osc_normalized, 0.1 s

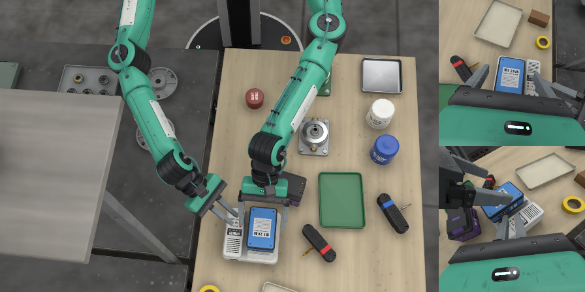R 916 -45 102, 51 64 -58, 78 -62 0, 14. L 942 36 133, 68 -10 -73, -16 -99 -1, 97. Camera 1229 27 1318, -39 -7 -92, 3 100 -9

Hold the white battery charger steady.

[0.000, 0.000, 0.000, 0.000, 0.000, 0.000, 0.75, 0.000, 0.000, 0.000, 0.000, 0.000, 0.000, -0.76]
